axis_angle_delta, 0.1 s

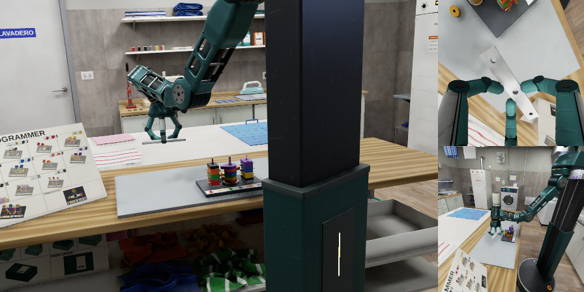R 558 -38 175, 0 0 -100, 5 100 0, 29, tips 0 -22 135, 23 13 136, -18 10 135. Base. Camera -602 658 473, 75 -61 -23, -64 -77 -5

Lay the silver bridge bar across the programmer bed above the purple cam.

position: -4.3 -3.7 -0.5; rotation: 0.00 0.00 1.00 3.5; gripper: 1.4; thumb: 0.0 0.1 -0.1; index: -0.5 -0.3 -0.2; middle: 0.3 -0.2 -0.2
